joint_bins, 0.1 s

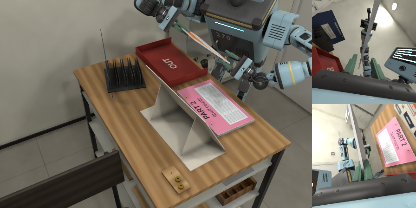R joints 144 31 -92 71 -20 78 -2, 539 -51 360, -28 82 -50, 57 -28 -77, 5. L joints -42 121 48 125 60 52 -102, 433 102 233, 13 -92 37, -57 24 79, 40. Torso joints 334. Base. Camera 1614 571 1020, -60 -45 -66, -60 80 0

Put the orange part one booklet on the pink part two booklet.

128 128 128 129 128 127 128 0 128 128 128 128 128 128 128 93 128 128 128 128
